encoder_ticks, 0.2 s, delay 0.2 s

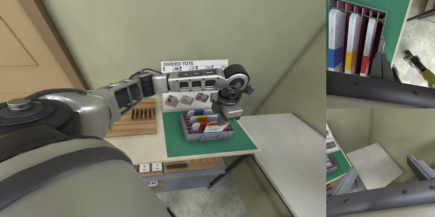R joints 19 111 36 116 -77 76 9, 377 -330 559, 87 4 -50, 27 -88 39, 110. L joints 72 26 -70 93 -109 93 19, 486 73 143, 12 -11 -99, -68 -73 0, 0. Torso joints 443. Base. Head 42 43. Camera 102 55 500, 55 49 -68, 67 -75 0
2263,3307,2461,3369,1173,2909,2150,110,2862,2348,1252,3109,806,3107,2261,0,443,0,0,2048,2523,2536

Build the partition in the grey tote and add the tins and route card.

2263,3307,2461,3369,1173,2909,2150,110,2841,2351,1239,3103,787,3081,2254,0,443,0,0,2048,2522,2536
